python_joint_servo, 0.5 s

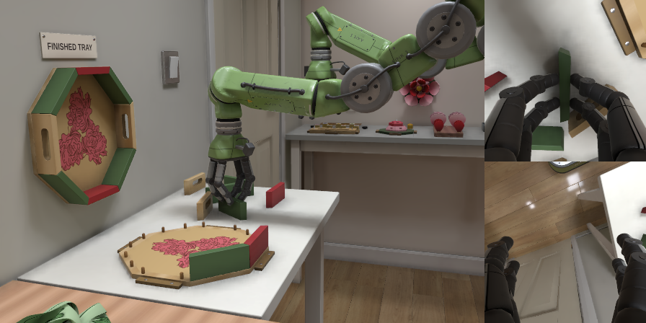R joints 4 -22 84 55 109 160 36, 474 -223 203, 0 0 -100, 34 94 0, 126, tips 18 -74 147, 18 74 147, -18 74 147, -18 -74 147. L joints -2 26 15 55 139 119 14, 603 181 45, 0 0 -100, 60 80 0, 11, tips 19 13 147, 18 -15 147, -18 -14 147, -18 14 147. Torso joints 763. Base. Camera 187 1211 351, 34 -92 -20, -94 -35 -2
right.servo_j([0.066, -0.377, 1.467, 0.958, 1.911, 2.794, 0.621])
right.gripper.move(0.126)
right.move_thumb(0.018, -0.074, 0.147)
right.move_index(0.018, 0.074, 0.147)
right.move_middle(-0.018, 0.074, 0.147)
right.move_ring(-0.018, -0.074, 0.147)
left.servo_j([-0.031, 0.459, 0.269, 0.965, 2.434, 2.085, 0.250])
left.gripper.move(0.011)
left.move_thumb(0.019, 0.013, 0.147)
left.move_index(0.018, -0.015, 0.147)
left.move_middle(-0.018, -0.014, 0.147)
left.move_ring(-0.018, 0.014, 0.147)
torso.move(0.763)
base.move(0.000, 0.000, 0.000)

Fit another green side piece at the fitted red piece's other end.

right.servo_j([0.066, -0.370, 1.463, 0.953, 1.911, 2.794, 0.622])
left.servo_j([-0.030, 0.469, 0.243, 0.949, 2.460, 2.039, 0.275])
left.gripper.move(0.000)
left.move_thumb(0.019, -0.022, 0.124)
left.move_index(0.018, 0.032, 0.111)
left.move_middle(-0.018, 0.034, 0.110)
left.move_ring(-0.018, -0.033, 0.111)
